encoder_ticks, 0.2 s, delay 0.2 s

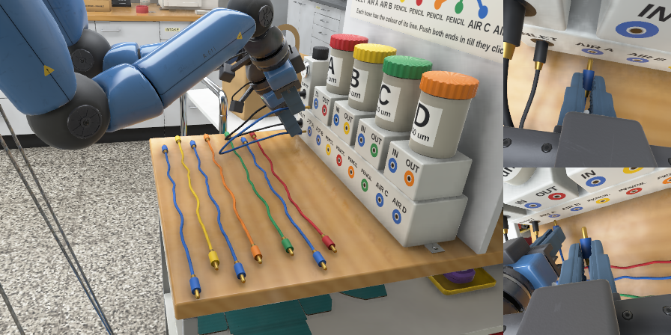R joints -27 18 98 1 -78 33, 597 53 150, 53 29 -80, 0 -94 -34, 11. L joints -6 15 86 -4 -68 7, 643 165 51, 54 0 -84, 0 -100 0, 11. Torso joints 777. Base. Camera 286 -693 415, 26 85 -46, 96 -27 5
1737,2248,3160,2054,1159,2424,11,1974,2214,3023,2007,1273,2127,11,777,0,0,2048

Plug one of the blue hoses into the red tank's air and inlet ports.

1738,2248,3161,2054,1158,2424,0,1974,2231,3003,2007,1268,2127,0,777,0,0,2048
